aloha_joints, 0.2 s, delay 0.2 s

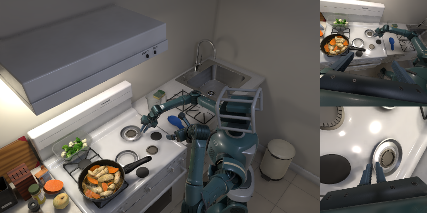R joints 79 41 -83 85 -111 63 -62, 620 -198 962, 46 15 -87, 83 29 49, 13. L joints 128 59 -55 111 -56 95 26, 299 176 1392, 49 -55 -68, -74 -67 0, 110. Torso joints 418. Base. Camera 168 1015 2270, 20 -74 -65, -97 -25 -1
[2.241, 1.037, -0.963, 1.945, -0.976, 1.652, 0.458, 1.00, 1.386, 0.724, -1.450, 1.486, -1.942, 1.102, -1.089, 0.12, 0.418, 0.000, 0.000, 0.000]

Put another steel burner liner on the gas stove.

[2.242, 1.036, -0.963, 1.945, -0.976, 1.652, 0.458, 1.00, 1.415, 0.570, -1.442, 1.483, -1.905, 1.142, -1.155, 0.12, 0.418, 0.000, 0.000, 0.000]
